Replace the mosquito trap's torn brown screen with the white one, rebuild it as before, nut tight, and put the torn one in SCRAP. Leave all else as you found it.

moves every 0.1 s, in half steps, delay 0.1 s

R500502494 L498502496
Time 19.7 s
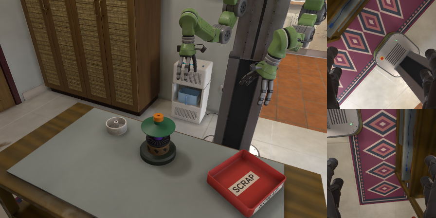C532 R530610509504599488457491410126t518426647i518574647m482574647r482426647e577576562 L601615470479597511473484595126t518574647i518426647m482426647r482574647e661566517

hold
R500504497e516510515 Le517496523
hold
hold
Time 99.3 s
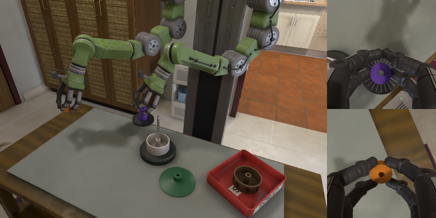C532 R402620440464588470430496571009t519487645i518512646m482513645r482486645e481576510 L477615438447582477460500592000t519507643i518495642m482478647r482521647e578588485

L510390487500498500500
Re498500499 L520404465500492500500t500502501i500497501m500510497r500490497e478454480
L534424440500484500500t500495499i500506498m500517495r500483495
L546456422501480498500t500492497i500510496m500520493r500480493
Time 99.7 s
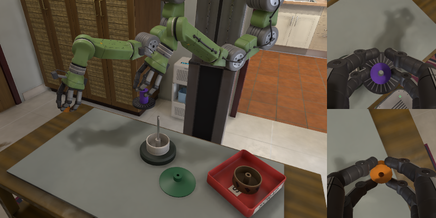C532 R402620440464588469430496571009t519487645i518512646m482513645r482486645e481576510 L479593433448582475456500590005t519511645i518489644m482478647r482521647e573580481

L552484411501476498500
L552498409498476499500t500497498
L549504416497478500500t500504501i500496501m500510497r500490497
L537506440498484499500t500505502i500493502m500508498r500493498
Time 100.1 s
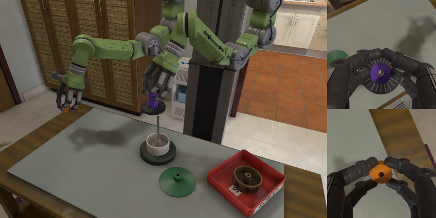C532 R402620440464588470430496571009t519487645i518512646m482513645r482486645e481576510 L490590414453582467442500582000t519507644i518494643m482478647r482521647e573577476

L523504465500490500500
L512502484t500499500i500502500m500514496r500487496
Lt500493497i500510496m500520493r500480493
hold
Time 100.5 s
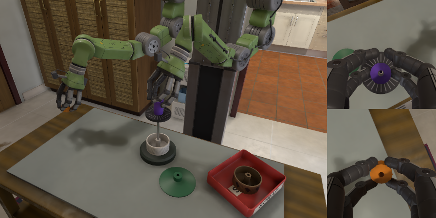C532 R402620440464588470430496571009t519487645i518512646m482513645r482486645e481576510 L494590407455582465437499578004t519510645i518490644m482478647r482521647e574577473

hold
Lt499500500i500500501m500515495r500486495
Lt500505502i500493503m500507498r500493498
L502504501497500498500t500505502
L502508501t500502501i500497501m500510497r500490497
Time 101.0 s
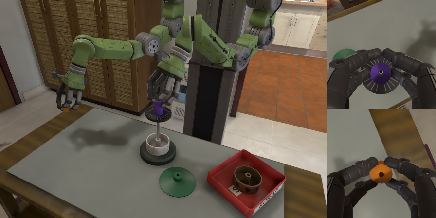C532 R402620440464588470430496571009t519487645i518512646m482513645r482486645e481576510 L494590407455582464437500578002t518510645i518491644m482478647r482521647e574577473

L502514504497500498500t500495498i500506497m500517494r500483494
L502518504t500492497i500511495m500520493r500480493
L503518502500500500500t500494497i500509496m500520493
L506516499
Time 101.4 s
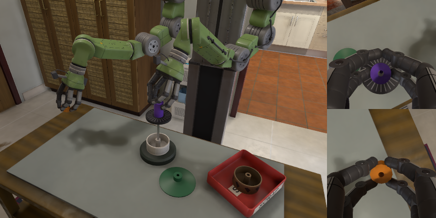C532 R402620440464588470430496571009t519487645i518512646m482513645r482486645e481576510 L493593407457582463437502578000t519507644i518494642m482478647r482520647e574578474

L506512499t500503501i500496502m500510497r500490497
Rt499509496i501489496 L504510501t500505502i500493503m500508498r500493498
L502506504
L501504506t500499499i500502499m500514496r500487496
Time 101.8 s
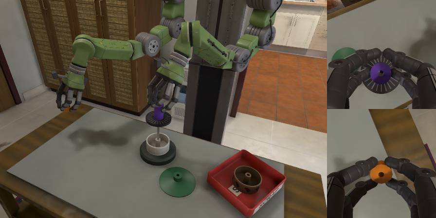C532 R402620440464588470430496571009t519487645i518513646m482514645r482486645e481576510 L494595407457582463437502578004t518510645i518490644m482478647r482521647e575579475

L500506503t500493497i500510495m500520493r500480493
hold
L503504500
L503502500t500499500i500501500m500515495r500485495
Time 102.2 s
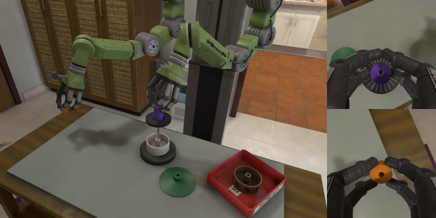C532 R402620440464588470430496571009t519488645i518513646m482514645r482486645e481576510 L493596408457582463437502578000t518507643i518494642m482478647r482521647e575579475

Lt500505502i500493503m500507498r500493498
L504500501
Lt500502501i500497501m500510497r500490497
Lt500496498i500506497m500517494r500483494
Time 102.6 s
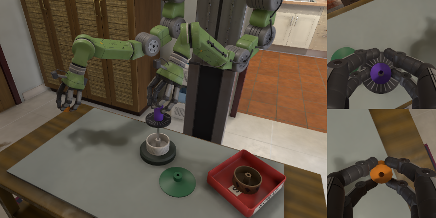C532 R402620440464588470430496571009t519488645i518513646m482514645r482486645e481576510 L494596407457582463437502578006t518511645i518489645m482478647r482521647e575579475

Lt500493497i500511496m500520493r500480493
hold
Li500505498
Lt500504502i500495502m500509498r500491498
Lt500505502i500493502m500507498r500493498
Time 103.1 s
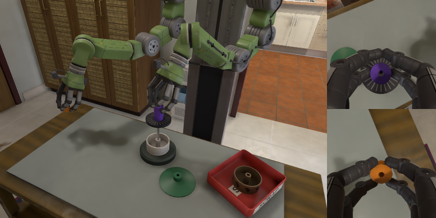C532 R402620440464588470430496571009t519488645i518513646m482514645r482486645e481576510 L494596407457582463437502578000t518507644i518495643m482478647r482521647e575579475

Re497506498 L502502501e492506494
L503510500501500498500t500499499i500501499m500513496r500487496e492506494
L503520500t500493497i500509496m500519493r500481493
L501534498501500498500t500492497i500510496m500520493r500480493
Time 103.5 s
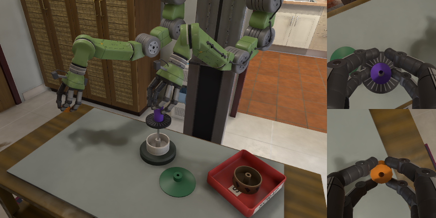C532 R402620440464588470430496571009t519488645i518513646m482514645r482486645e481577510 L494598407457583464437502578004t518510645i518490644m482478647r482521647e575580474

L502552501t500495498
L503558502t500499500i500502500m500516495r500483495
L504558501t500505502i500493503m500507498r500493498
L504552501
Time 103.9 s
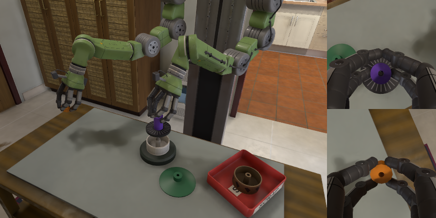C532 R402620440464588470430496571009t519488645i518513646m482514645r482486645e481577510 L493608407458583464437502578000t518507644i518494643m482478647r482521647e576583475

L504548501t500503500i500496501m500509497r500490497
Ri500488495 L503538502t500496498i500506498m500516495r500484495
L502528501t500493497i500510496m500519493r500480493
L502514501t500499499i500503498m500514495r500486495
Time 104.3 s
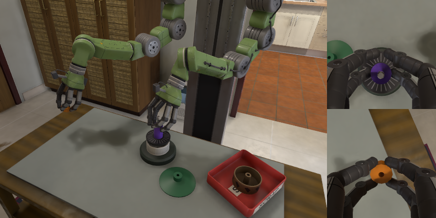C532 R402620440464588470430496571009t519488645i518513646m482514645r482486645e481577510 L493617407458583464437502578001t518509644i518492644m482478647r482521647e578586477

Lt500514502i500487502m500501498r500499498
Lt500522503i500476504m500492500r500509499
Lt500520503i500477504m500490500r500510500
Lm500491500r500510500
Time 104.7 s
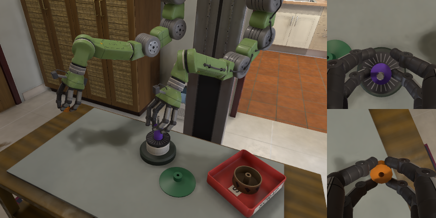C532 R402620440464588470430496571009t519488645i518513646m482514645r482486645e481577510 L493618407458583464437502578029t518524646i518479646m482475646r482525646e578587477

Lm500496500r500505500
L503500500i500498500
L503490500
L503474502r500499500
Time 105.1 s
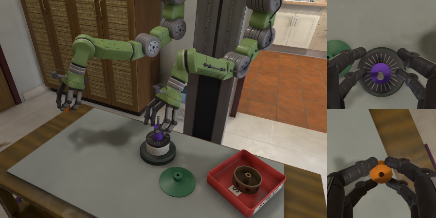C532 R402620440464588470430496571009t519488645i518513646m482514645r482486645e481577510 L493618407458583464437502578046t518531647i518469647m482468646r482532646e578587477

L504448501
L504428498t500499500i500501500m500502500r500498500
L512428482500496500500t500496499i500505499m500504499r500496499
L523444462500492500500t500499500i500501500m500501500r500499500
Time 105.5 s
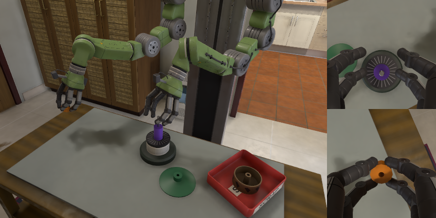C532 R402620440464588470430496571009t519488645i518513646m482514645r482486645e481577510 L494606407458583464437502578045t518530647i518469647m482469646r482531646e576584476

L535470436500486503500
L544492415500482503500
L550508404500478503500
L552514406499478502500
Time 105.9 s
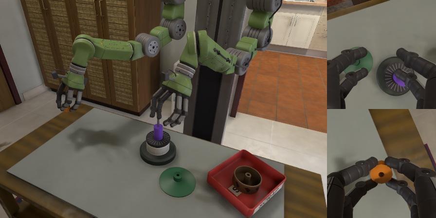C532 R402620440464588470430496571009t519488645i518513646m482514645r482486645e481577510 L501600392461583460429501571043t518530647i518470647m482470646r482530646e575580470

L547536415499480502500
L540558427499482502500
L530582450499488502500
L518596471497494500500
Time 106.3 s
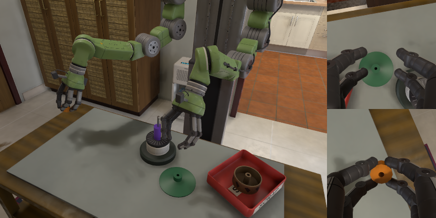C532 R402620440464588470430496571009t519488645i518513646m482514645r482486645e481577510 L510609374466582455420500560043t518530647i518470647m482470646r482530646e575580463

L509602489
L504594498499498502500
L502574504
L502546504
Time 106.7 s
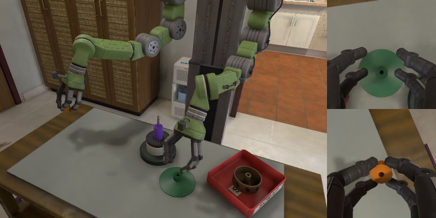C532 R402620440464588470430496571009t519488645i518513646m482514645r482486645e481577510 L511629372466582454419500559043t518530647i518470647m482470646r482530646e577586463

L502524504
hold
hold
hold
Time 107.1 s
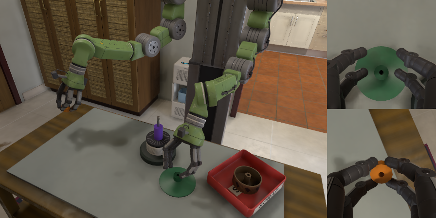C532 R402620440464588470430496571009t519488645i518513646m482514645r482486645e481577510 L511633372466582454419500559043t518530647i518470647m482470646r482530646e578587464

L502508501
L502518501
L502528501
L502532501
L502528501
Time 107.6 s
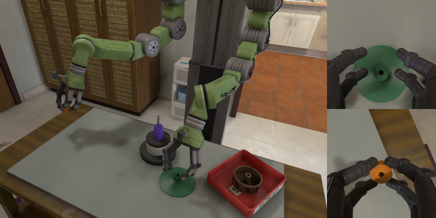C532 R402620440464588470430496571009t519488645i518513646m482514645r482486645e481577510 L511636372466582454419500559043t518530647i518470647m482470646r482530646e578588464

L503520502t500497500i500503500m500502500r500498500
L502510501t500491500i500509500m500508500r500492500
L502504501t500488500i500512500m500511500r500489500
Lt500487500i500512500m500511500r500489500
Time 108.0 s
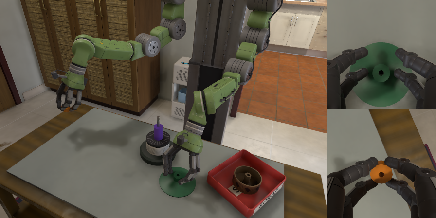C532 R402620440464588470430496571009t519488645i518513646m482514645r482486645e481577510 L511640372466582454419500559037t518526647i518473647m482472646r482528646e578589464

Lt500494500i500506500m500511500r500489500
Lt500495500i500506500m500499500r500501500
L502500501t500498498i500504498m500504498r500496498
L502492501t500495497i500508496m500510496r500490496
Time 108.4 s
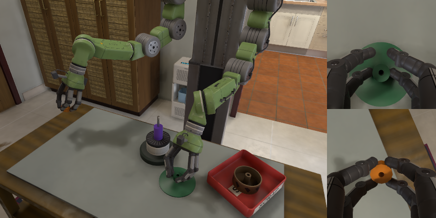C532 R402620440464588470430496571009t519488645i518513646m482514645r482486645e481577510 L511640372466582454419500559015t519515647i518484647m482480648r482520648e578589464

L502476501t500492496i500512494m500516494r500484494
L502448501t500492497i500512495m500517494r500483494
L503426502i500508497m500517494
L504408501t500499500i500501500m500513496r500488496
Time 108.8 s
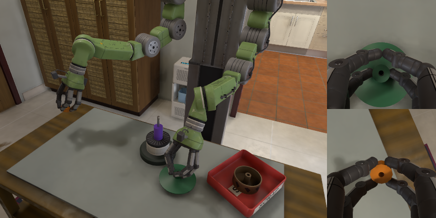C532 R402620440464588470430496571009t519488645i518513646m482514645r482486645e481577510 L511635372466582454419500559000t518507643i518494642m482480646r482519646e578588464

L503400500t500505502i500493503m500505499r500496499
L500394500
L498396506500502500500t500502501i500497501m500508498r500493498
L491404521500506500500t500496498i500506497m500514495r500486495
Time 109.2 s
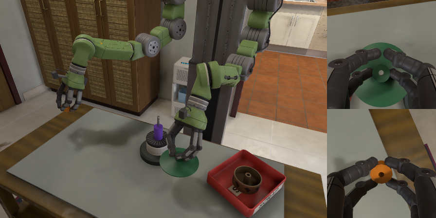C532 R402620440464588470430496571009t519488645i518513646m482514645r482486645e481577510 L511615372466582453419500559005t518511645i518490644m482480647r482520646e576583462

L483414540501508498500t500493497i500510496m500517494r500483494
L471438566501512498500
L461466584500518500500m500517494
Ri500487495r500512496 L455488592500520500500t500503502i500496502m500507498r500493498
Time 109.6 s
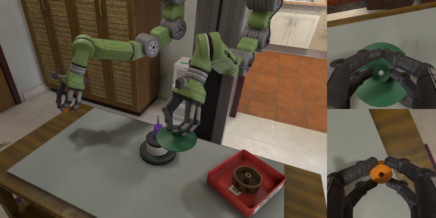C532 R402620440464588470430496571009t519488645i518513646m482514645r482486645e481577510 L507597380464582455422500563000t518507643i518495642m482481646r482519646e574578463

L455500592500520500500t500505502i500493503m500505499r500496499
L459508587500520500500
L465508577502518501500t500499499i500501499m500511496r500489496
L477504555502514501500t500493497i500510496m500517494r500483494
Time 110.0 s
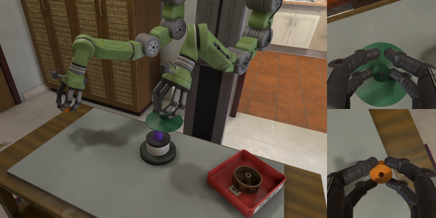C532 R402620440464588470430496571009t519487645i518512646m482513645r482486645e481577510 L498596399458582460432501573006t518511645i518490645m482480647r482520647e575580471

L485504534i500510495m500517493r500483494
L495502516500504500500i500507497
Lt500499500i500501500m500513496r500488496
Lt500505502i500493503m500504499r500495499
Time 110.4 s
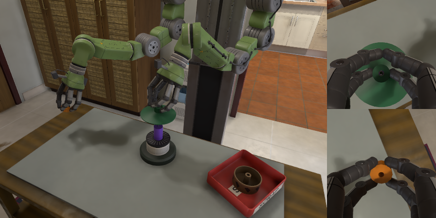C532 R402620440464588470430496571009t519487645i518512646m482513645r482486645e481577510 L493596407455582463437500578000t518507643i518495642m482481646r482519646e575581474

hold
Lt500502500i500497500m500508497r500492497
Lt500495498i500506497m500515495r500485495
Lt500492497i500510496m500518494r500483494
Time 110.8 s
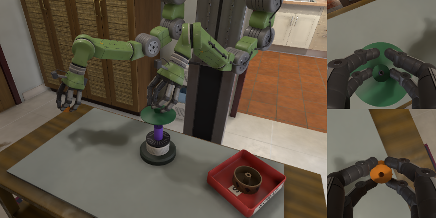C532 R402620440464588470430496571009t519487645i518512646m482513645r482486645e481577510 L494596407455582464437500578006t518512645i518489645m482480647r482520647e575581474

Lt500494498m500517494
Li500505498
Lt500503502i500496502m500507498r500493498
L503506502501500498500t500505502i500493503m500505499r500496499
Rm500487495r500513495 L502510501i500494502
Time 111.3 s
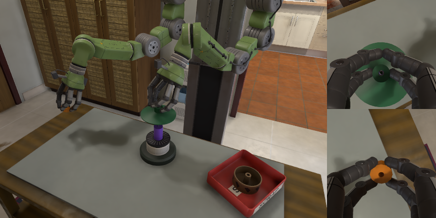C532 R402620440464588470430496571009t519487645i518512646m482513645r482486645e481577510 L494596407455582464437500578000t518508644i518494643m482480647r482520646e575581474

L502514501t500499499i500501499m500510496r500490496
L502516501t500493497i500509496m500517494r500484494
L504518501t500493497i500510496m500517494r500483494
L506518502i500507497m500517494
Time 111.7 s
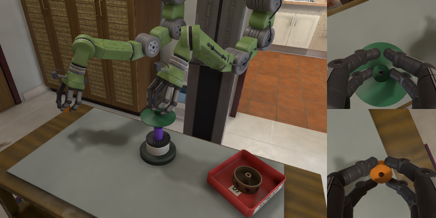C532 R402620440464588470430496571009t519487645i518512646m482514645r482486645e481577510 L493599407456582464437500578000t518508644i518492643m482480647r482520646e575582474

L506514502t500499499i500502499m500514495r500486495
L504510501t500505502i500493503m500504499r500496499
L502506501
L499504504t500503501i500496501m500507498r500493498
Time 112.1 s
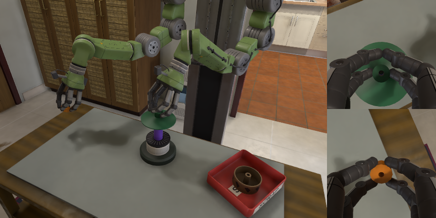C532 R402620440464588470430496571009t519487645i518512646m482514645r482486645e481577510 L494601407456582464437500578000t518508644i518493643m482480647r482520646e576583475

L499502504t500496498i500506497m500513495r500487495
Lt500493497i500511495m500517493r500483494
L503504500i500509496
Li500505498m500517494
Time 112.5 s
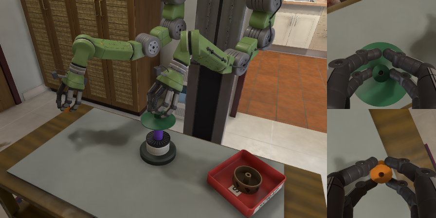C532 R402620440464588470430496571009t519487645i518512646m482514645r482486645e481577510 L493602407456582464437500578000t518508644i518494642m482480646r482519646e576583475

Lt500502501i500497502m500508498r500492498
Lt500505502i500493503m500504499r500496499
L504502501
Lt500499500i500500499m500510497r500490497
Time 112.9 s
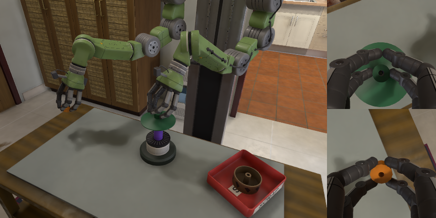C532 R402620440464588470430496571009t519487645i518512646m482514645r482486645e481577510 L493602407456582464437500578001t518509644i518492644m482480647r482520646e576583475

Lt500493497i500509496m500517494r500484494
Li500510496r500483494
hold
L502506501t500499499i500502499m500514495r500486495
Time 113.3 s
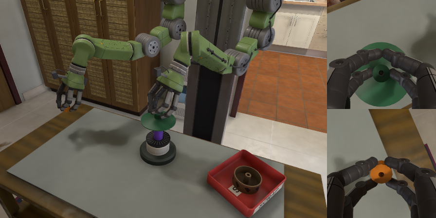C532 R402620440464588470430496571009t519487645i518512646m482514645r482486645e481577510 L494603407456582464437500578000t518507643i518494642m482481647r482520646e576583475

L502520501502500501500t500505502i500493503m500505499r500496499
L503530500
L504530501t500503501i500496501m500507497r500493498
L504524501t500501500i500499500m500507497r500494498
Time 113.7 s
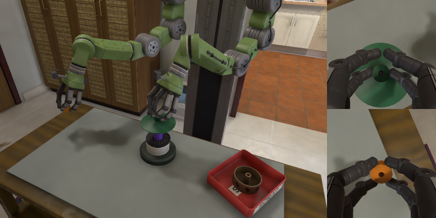C532 R402620440464588470430496571009t519487645i518512646m482514645r482486645e481577510 L493606407456582465437500578004t518511645i518490645m482480647r482520646e576584475

Lt500507501i500493501m500501499r500499499
Lt500515502i500485502m500493500r500506500
Lt500517501i500482502m500491500r500509500
Lm500491500r500509500
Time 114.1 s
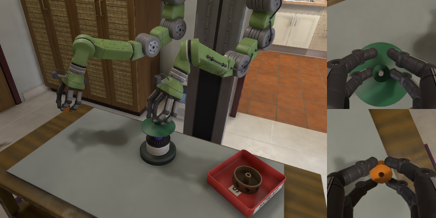C532 R402620440464588470430496571009t519487645i518512646m482514645r482486645e481577510 L494609407456582465437499578019t518518646i518483646m482478646r482522646e577585476

Lt500505500m500495500r500505500
hold
R508498499500498500500 L502496501
R519496495503494500500 L502484501
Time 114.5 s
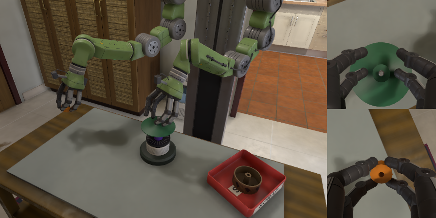C532 R402620440464588470430496571009t519487645i518512646m482514645r482486645e481577510 L494609407456582465437500578043t518530646i518471647m482470646r482529646e577585476

R540492488506490499500 L506468499
R565484480508482496500 L512450494500498500500
R585478473512474494500 L529448482500494500500
R597476467515470494500 L553464465500486500500
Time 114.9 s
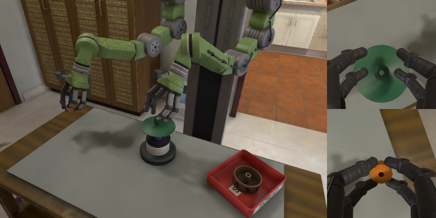C532 R409619438468590470425495566009t519487645i518512646m482514645r482486645e484577510 L494602407456582465437500578043t518530647i518471647m482470646r482529646e576583475

R604476465515468494500e512488489 L571482452500482500500e519488492
R606476466515468494500 L583490443500478500500
R606476466515468494500 L586492440500476500500
R606476466516468492500 L587494439500476500500
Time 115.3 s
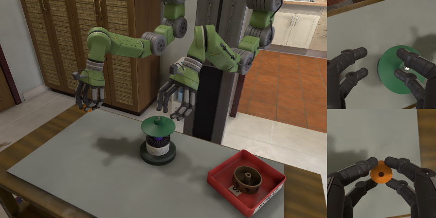C532 R430613431477594474412492547009t519487645i518512646m482514645r482486645e489574508 L507597397460582460428499570043t518530647i518471647m482470646r482529646e579581473

R604476465516468492500t500508497r500514494 L587494439498476499500
R604476465515468494500 L588494440498476499500
R604476465515468494500 L587494441500476500500
R604476465515468494500 L587492441500476500500
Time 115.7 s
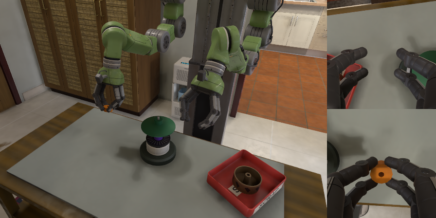C532 R452609424486597480403491524009t519487645i518512646m482514645r482486645e493569503 L526595384468582453417499556043t518530647i518471647m482470646r482529646e584581470

R606476466516468492500 L583494443498478499500
R606476466516468492500 L576494446498478499500
R603476467515468494500 L563496456498482499500
R600476467513468493500 L545496469498488499500
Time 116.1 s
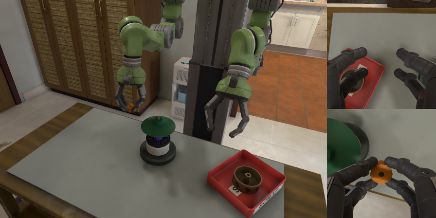C532 R474603416494599490400494501009t519488645i518512646m482514645r482486645e498562495 L543594371475582449409499542043t518530647i518471647m482470646r482529646e587580466

R592482471513472493500 L525498484500492500500
R575492476511478496500 L510500497
R552506485507484498500
R527518495502490497500e507490488 Le498500496
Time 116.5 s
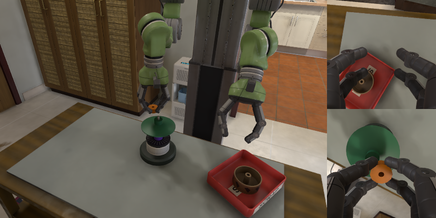C532 R493600410499600499402498480009t519488645i518512646m482514645r482486645e503554486 L550593366479582448407499536043t518530647i518471647m482470646r482529646e588579463

R509522502
R500514503
L499500502
hold
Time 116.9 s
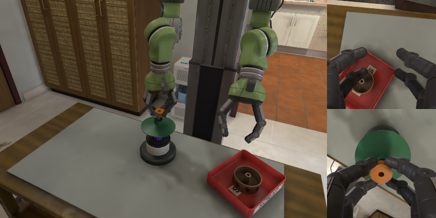C532 R497603409500600500403500476009t519488645i518512646m482514645r482486645e505554485 L550593367479582447407499536043t518530647i518471647m482470646r482529646e587579463

hold
hold
hold
R496502505 L498500503
L496500505
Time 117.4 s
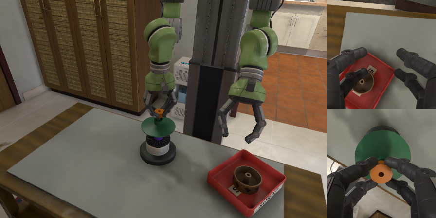C532 R497603409500600500403500476009t519488645i518512646m482514645r482486645e505554485 L550593366479582447407499536043t518530647i518471647m482470646r482529646e587579463

R498500503
hold
hold
R499506502
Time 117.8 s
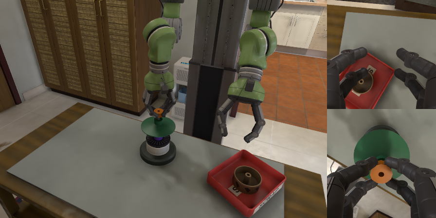C532 R496603409500600500403500476009t519488645i518512646m482514645r482486645e504554485 L549593367479582447407499536043t518530647i518471647m482470646r482529646e587579463

R498512503
R498516503
R500516503
R500514503
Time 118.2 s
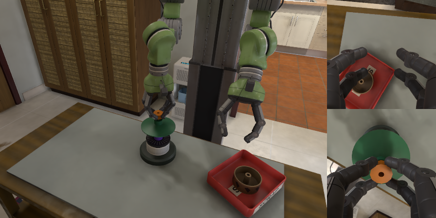C532 R496605409500600500403500476009t519488645i518512646m482514645r482486645e504555485 L549593367479582447407499536043t518530647i518471647m482470646r482529646e587579463

R500512503
hold
hold
hold
R500502503500546500500
